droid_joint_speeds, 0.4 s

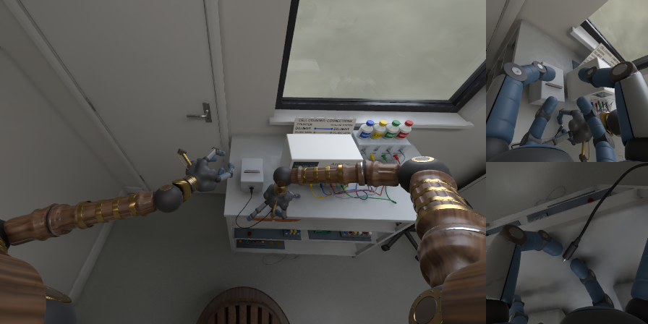R joints 41 71 -124 99 62 -62 46, 570 -162 832, 0 0 -100, 90 43 0, 24, tips 0 -22 163, 146 0 158, 0 21 163, -145 0 159. L joints 70 67 -123 136 -12 -46 -102, 625 91 1133, 80 -47 -38, 36 -12 92, 56, tips 0 38 179, 38 0 179, 0 -37 179, -38 0 179. Torso joints 515. Base. Head 0 50. Camera 114 1 1755, 64 0 -77, 0 -100 0

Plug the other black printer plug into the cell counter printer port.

[0.00, 0.00, 0.00, 0.00, 0.00, 0.00, 0.00, 0.93, 0.000, 0.011, 0.000, 0.000, 0.000, 0.000, 0.000, -0.012, 0.000, 0.000, 0.000, 0.000, 0.00, 0.00, 0.00, 0.00, 0.00, 0.00, 0.00, 0.72, 0.000, 0.000, 0.000, 0.000, 0.000, 0.000, 0.000, 0.000, 0.000, 0.000, 0.000, 0.000, 0.000, 0.000, 0.000, 0.000, 0.00, 0.00]
